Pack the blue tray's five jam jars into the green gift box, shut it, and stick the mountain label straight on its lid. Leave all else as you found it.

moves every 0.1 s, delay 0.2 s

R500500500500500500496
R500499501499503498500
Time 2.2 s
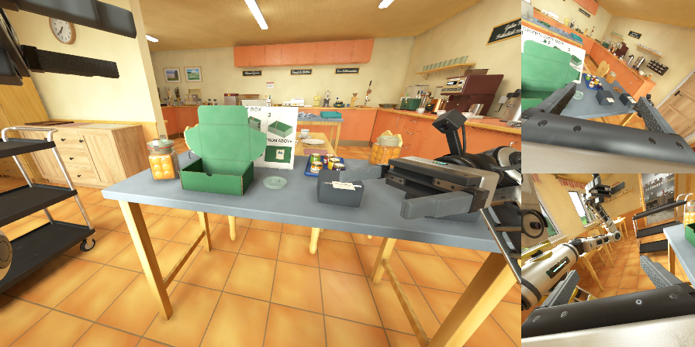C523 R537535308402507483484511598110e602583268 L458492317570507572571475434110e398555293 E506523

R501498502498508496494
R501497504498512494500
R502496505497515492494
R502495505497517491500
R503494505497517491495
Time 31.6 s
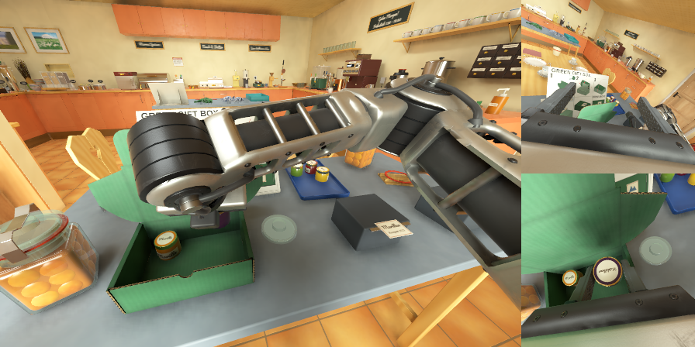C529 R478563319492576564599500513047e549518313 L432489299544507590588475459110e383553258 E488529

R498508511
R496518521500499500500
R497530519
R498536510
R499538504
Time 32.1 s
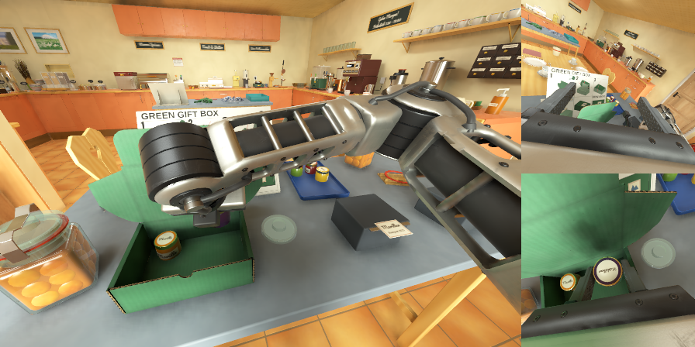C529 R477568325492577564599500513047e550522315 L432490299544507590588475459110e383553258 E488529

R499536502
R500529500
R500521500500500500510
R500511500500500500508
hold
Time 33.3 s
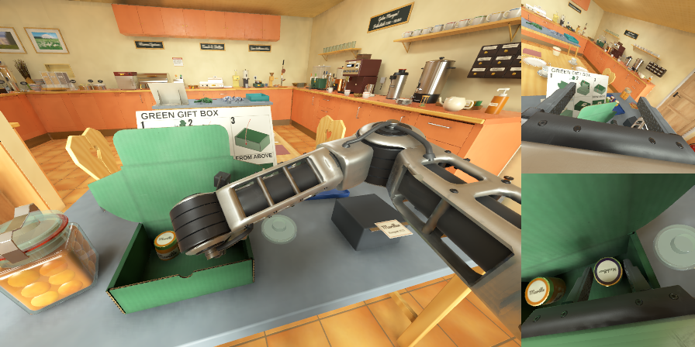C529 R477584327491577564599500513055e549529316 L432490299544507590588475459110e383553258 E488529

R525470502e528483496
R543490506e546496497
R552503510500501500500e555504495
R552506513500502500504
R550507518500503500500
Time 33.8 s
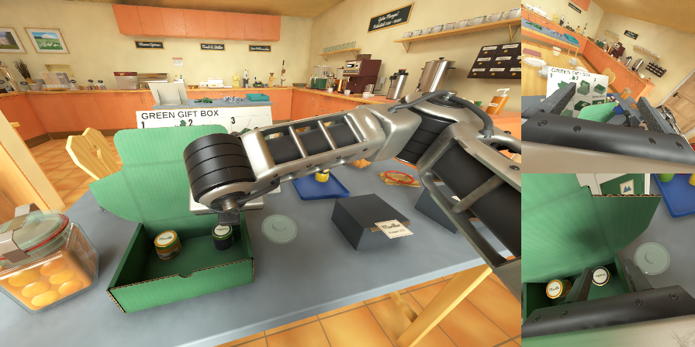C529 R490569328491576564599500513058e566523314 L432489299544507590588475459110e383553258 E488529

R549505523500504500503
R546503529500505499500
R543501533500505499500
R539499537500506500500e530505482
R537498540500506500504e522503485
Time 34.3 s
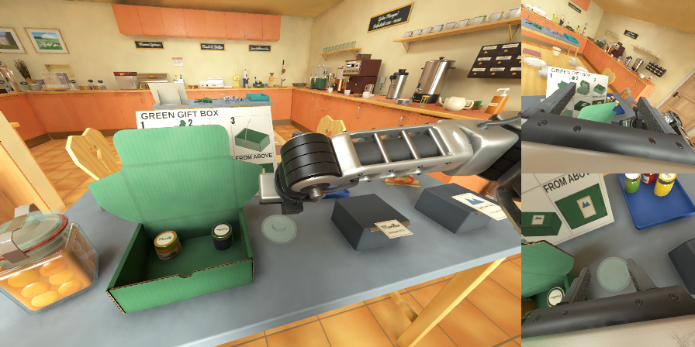C529 R516571340495576564600500507065e592529305 L432489299544507590588475459110e383553258 E488529

R535497542500506500500e517503488
R534498543500506500500
R532499544500506500500
R531500544500505500500
R530501545500505500500
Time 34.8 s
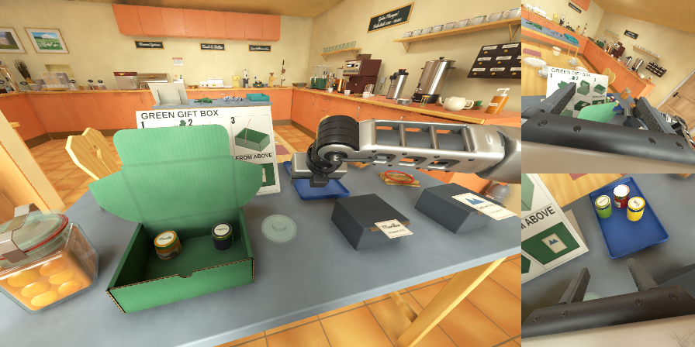C529 R535570362502577564600500496069e600531300 L432489299544507590588475459110e383553258 E488529

R529501546501506500500
R528502546501506500500
R528502544501505500500
R523502537500504500500
R517502528500503500500
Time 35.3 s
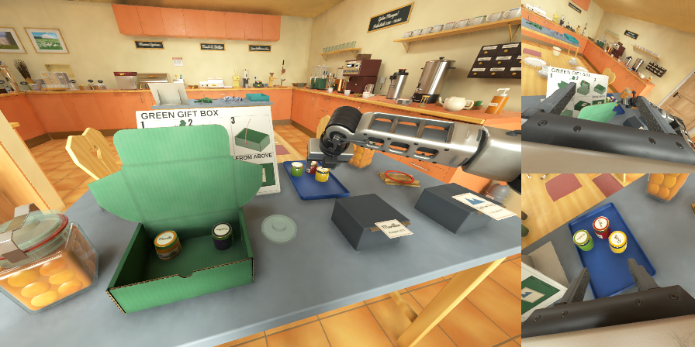C529 R551571386509577563599500486069e598533302 L432489299544507590588475459110e383553258 E488529

R509500516
hold
R499500500501500500500
hold
hold
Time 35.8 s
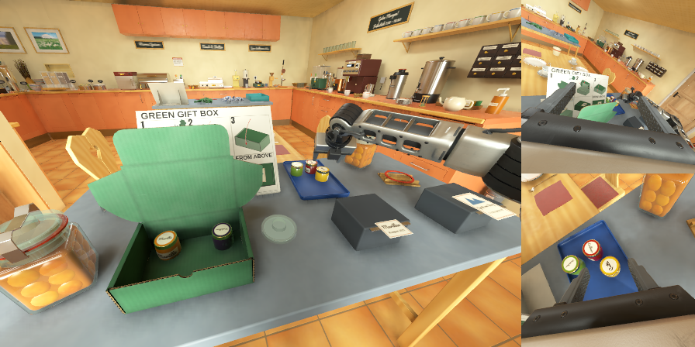C529 R557572396511577563598500483069e595533304 L432489299544507590588475459110e383553258 E488529

R500510505e497500502
R501520509
R501527511
R502529510
R501525507
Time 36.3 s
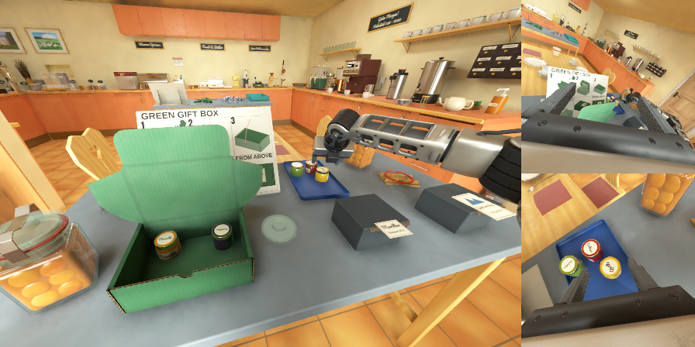C529 R558577399511577563598500482069e593536306 L432490299544507590588475459110e383553258 E488529

R500519503
R500510500
hold
hold
R500499500500500500460
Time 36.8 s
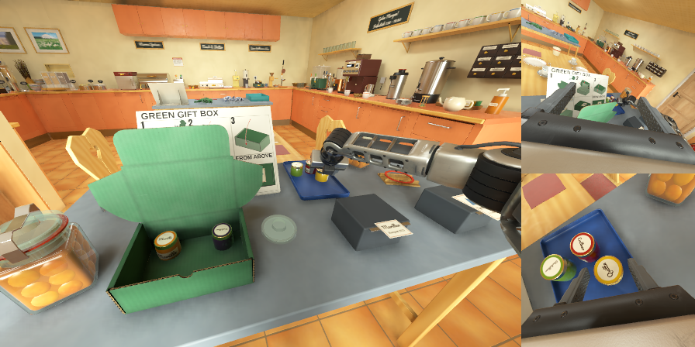C529 R558588401511577563598500483069e592539307 L432490299544507590588475459110e383553258 E488529

R500500500500500500460
R500500500500500500460
R500500500500500500490
R500500500500500500490
R500500500500500500490
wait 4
R500484500
R499468499
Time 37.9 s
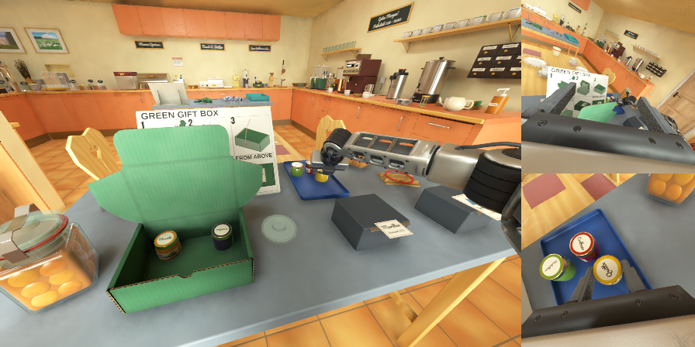C529 R558587401511577563598500483046e592539307 L432489299544507590588475459110e383553258 E488529

R492459490500499500500
R485463479500497500500
R478472468500494500500
R472482459500493500500e513488489
R470488454500493500500
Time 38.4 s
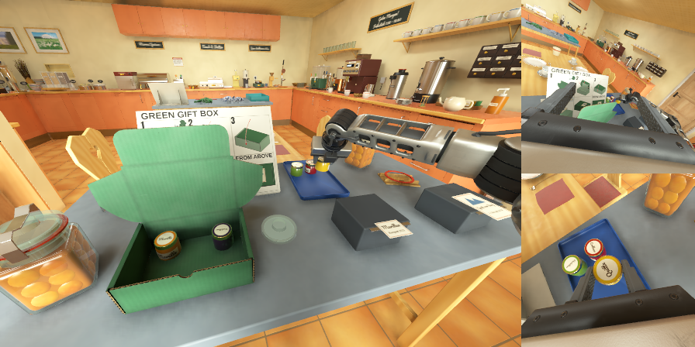C529 R554571395509576564599500486046e596533304 L432489299544507590588475459110e383553258 E488529

R470490453499493500500
R470491452499492500500
R470493452500492500500
R469493452500492500500
R468495453499492500500
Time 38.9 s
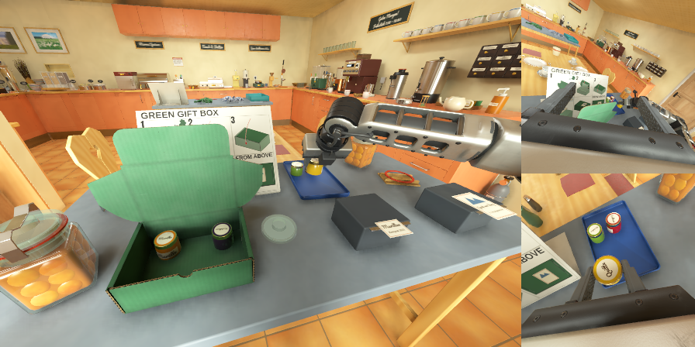C529 R538565370500576565600500500046e601529299 L432489299544507590588475459110e383552258 E488529

R466496454499492500500
R465496454500492500500e488490507
R463496455500492500500e482487510
R462498457499492500500e477485512
R459499461499493500500
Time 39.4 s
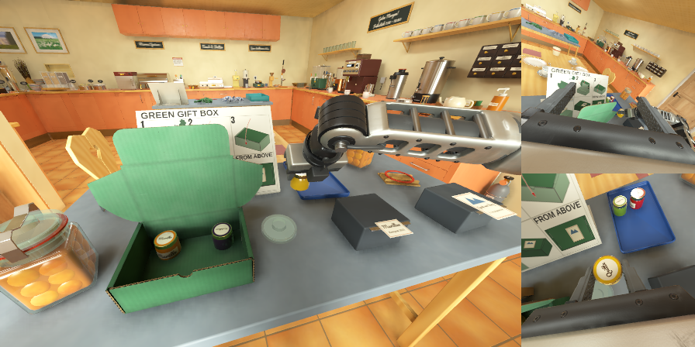C529 R521562346491576564599499514046e596525302 L432489299544507590588475459110e383553258 E488529

R455500464500494500500
R452500469500494501500
R450500473500495501500
R450501475500497500500
R449502475e440490508
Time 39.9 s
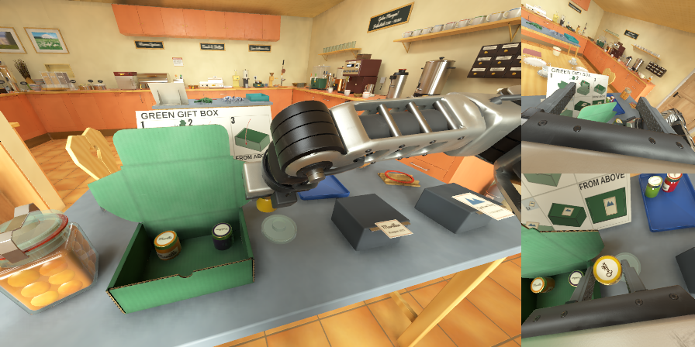C529 R498562327483576562597500526046e574518311 L432489299544507590588475459110e383553258 E488529

R450501475e439489501
R452501475500502500500e440490496
R460500477
R470500481500502501500
R484500490
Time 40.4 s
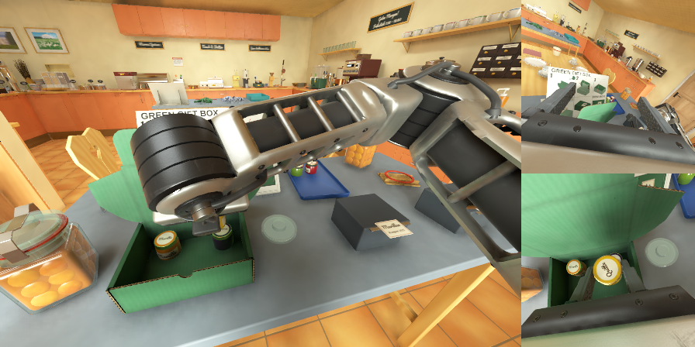C529 R471563313484577562597499525046e542514311 L432489299544507590588475459110e383553258 E488529

hold
R500500500500500500500
hold
R499501502
R496508511
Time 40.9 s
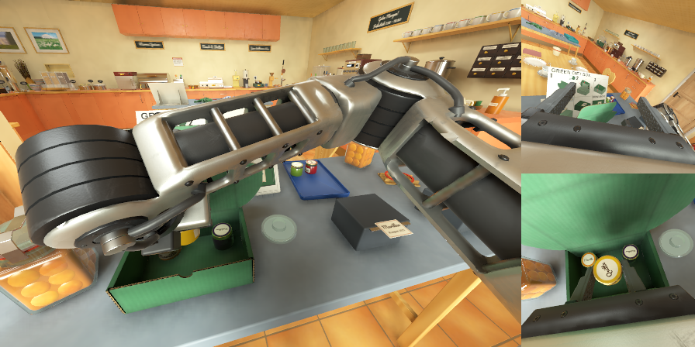C529 R465563309484577562597500524046e537514310 L432489299544507590588475459110e383553258 E488529

R493517519
R494528517
R497537509
R499539504
R499536502
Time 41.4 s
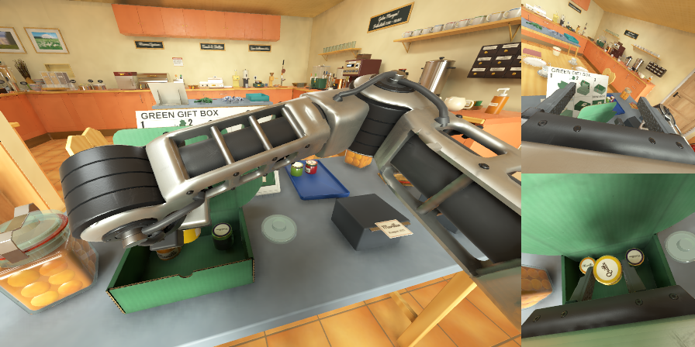C529 R463572316485577562597500524046e536520312 L432489299544507590588475459110e383553258 E488529

R499528501
R500521500500500500510
R500511500500500500509
hold
hold
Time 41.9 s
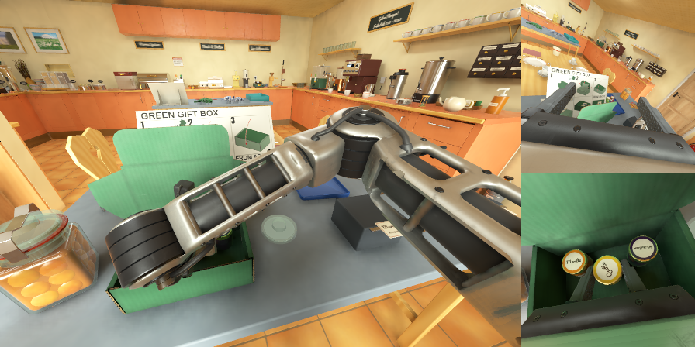C529 R463587316485576563597500524057e534527313 L432489299544507590588475459110e383553258 E488529

hold
hold
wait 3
R501486500
R501470499
R503455499
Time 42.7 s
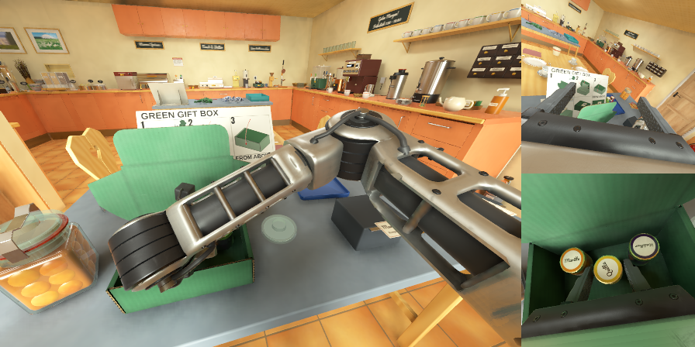C529 R463585316485577562597500524055e534527313 L432489299544507590588475459110e383553258 E488529

R509453501e515474496
R525468509500501500500e530481500
R541488518e546493504
R549500522500501500500
R551503522500502500503
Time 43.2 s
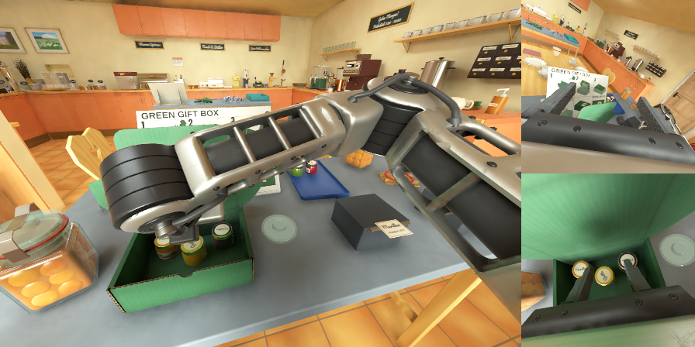C529 R473568320485577563597500523055e547517313 L432489299544507590588475459110e383553258 E488529

R551505521
R551505521500503500500
R550506522500504499500e552507488
R548507524500504499500
R545506530500505500500
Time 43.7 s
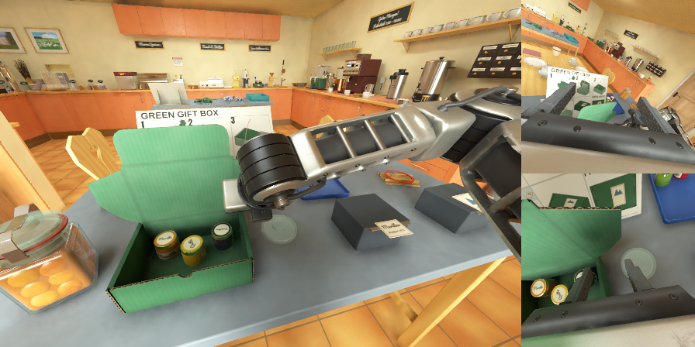C529 R500570332487576563598500519058e577521310 L432489299544507590588475459110e382553258 E488529

R542505536500506500503
R535503542500506500500
R529501546500507500500
R524499549500508500500e503501498
R520499551500508499500
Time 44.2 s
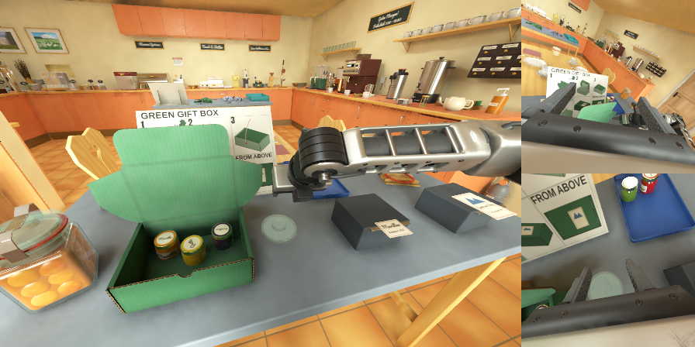C529 R520572352494577564600500509061e595527303 L432489299544507590588475459110e382553258 E488529

R516498553500508500500
R513499553500508500500
R512499553501507500500
R511499553501507500500
R510499553501507500500e472501514
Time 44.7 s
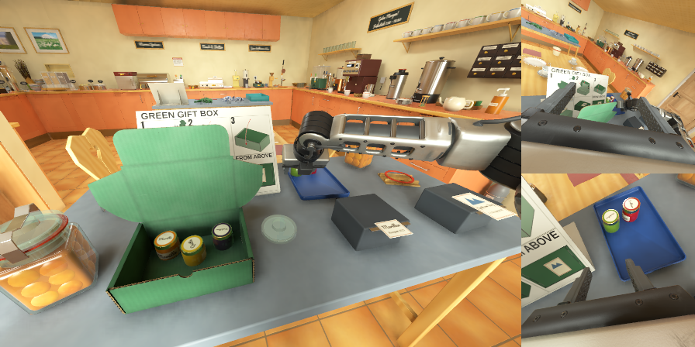C529 R529572380504577564600500495061e589529307 L432489299544507590588475459110e383553258 E488529

R508499552501507500500e468502514
R507499545501506500500e468504513
R505500534501505500500e472503510
R501499518
R498499506
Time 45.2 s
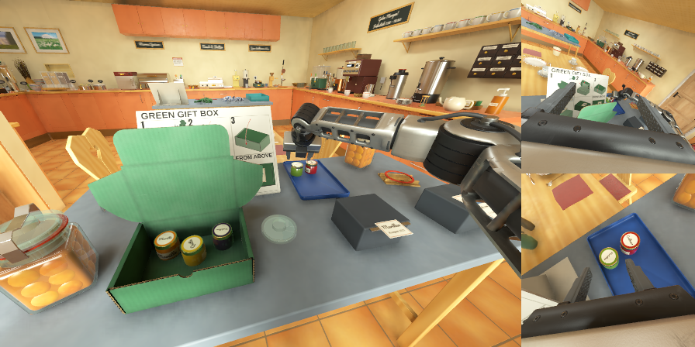C529 R535572404511577563598500483061e574530313 L432489299544507590588475459110e383553258 E488529

hold
hold
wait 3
R499500500
hold
hold
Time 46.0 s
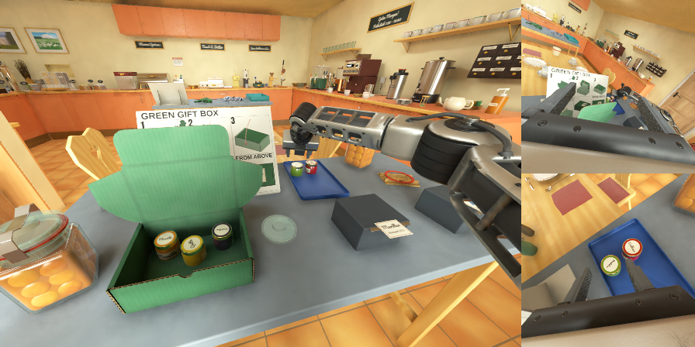C529 R534572406512576564598500482061e572530314 L432489299544507590588475459110e383553258 E488529

hold
R501509505
R502519510
R503528513
R503529512
R502526507500500500500
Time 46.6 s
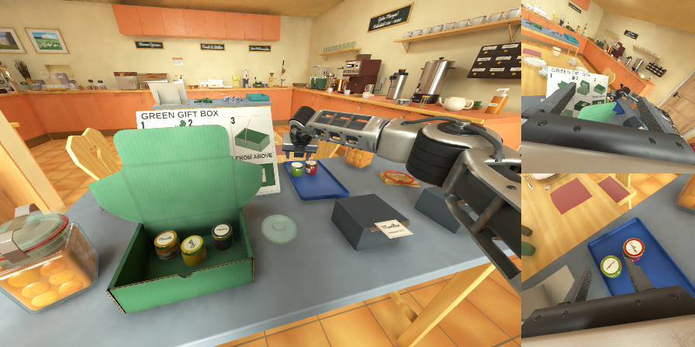C529 R535577409512576563598500482061e570534315 L432490299544507590588475459110e383553258 E488529

R501519503
R500510501
hold
hold
R500500499500500500460
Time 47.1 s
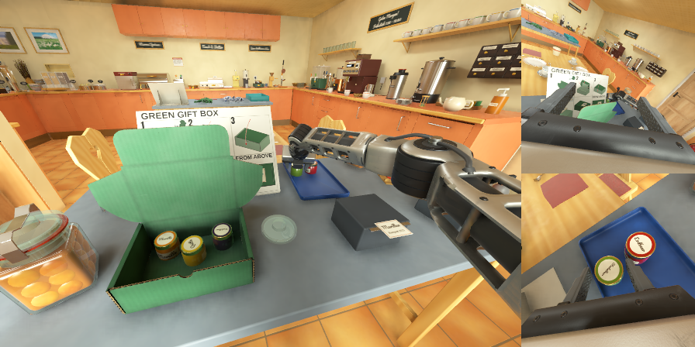C529 R535587411512576563598500482061e567539316 L432489299544507590588475459110e383553258 E488529

R500500500500500500460
R500500500500500500460
R500500500500500500490
R500500500500500500490
R500500500500500500490
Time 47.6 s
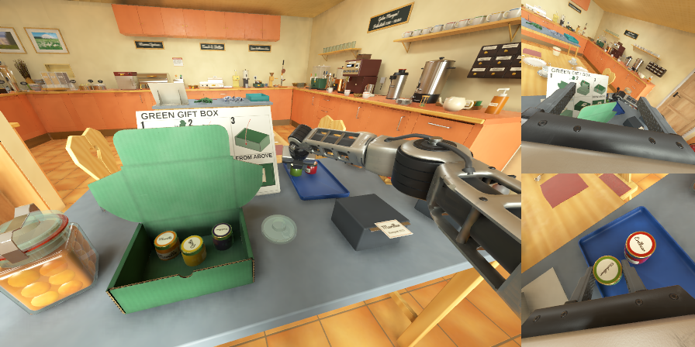C529 R536587411512576563598500482047e568539316 L432489299544507590588475459110e383553258 E488529

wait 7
R501500500
hold
hold
R500500500
R500498500
R500485500
R499471498
R497463489500499500500
R495464478500497500500
R493474465500495500500
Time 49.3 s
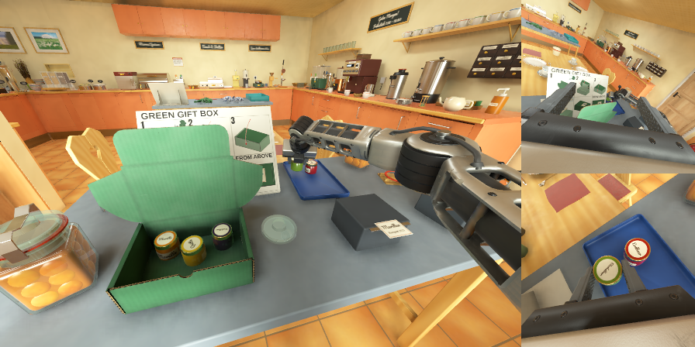C529 R535578409511576564599500483047e570534315 L432490299544507590588475459110e383553258 E488529

R490487454500493500500
R489494448499493500500
R488495447499493500500e529492485
R487495448499493500500e524492486
R487496448499493500500e521494487
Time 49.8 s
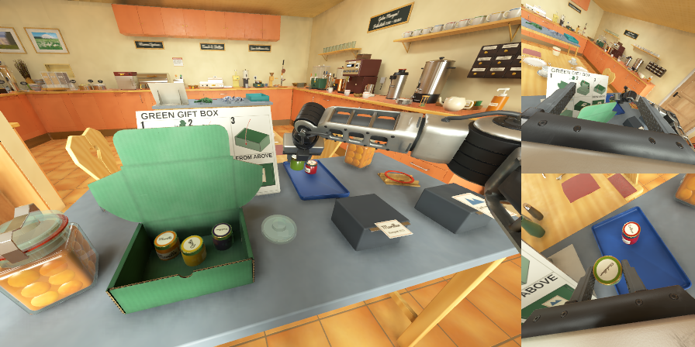C529 R530569386504576565600500494047e586528308 L432489299544507590588475459110e383553258 E488529

R486495448499493500500e517495489
R485495447500492500500e514496490
R483495448500492500500e509495493
R482496449499492500500e503494496
R478496450499493500500e498493500
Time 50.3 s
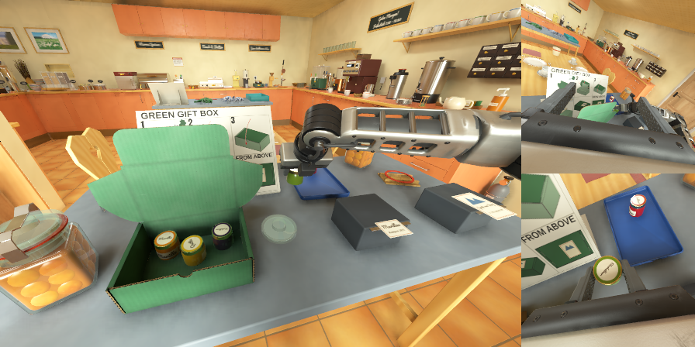C529 R522566358495576565600500508047e595525303 L432489299544507590588475459110e383553258 E488529

R474497452499493500500e491492504
R468496455500492500500e482490509
R464496459500492500500e473487512
R459497465500493500500e464485514
R454498470499493500500
